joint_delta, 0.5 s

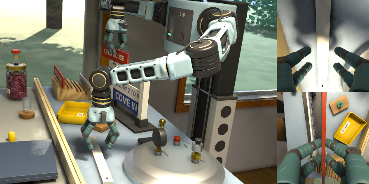R joints 93 46 -80 129 99 -96 77, 349 -110 286, 2 4 -100, 99 12 2, 0, tips 19 -6 130, 19 8 131, -19 8 131, -19 -7 130. L joints 70 47 -90 81 -101 73 -150, 518 271 59, 0 0 -100, -99 10 0, 43, tips 18 30 131, 19 -30 131, -19 -30 131, -19 30 131. Torso joints 735. Base. Camera 826 1220 556, -39 -87 -30, -92 39 8

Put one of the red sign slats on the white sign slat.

R492397480546482530628500t500529480i500460467m500459466r500538468 L500500500500500500500501t500501500i500500500m500500500r500501500
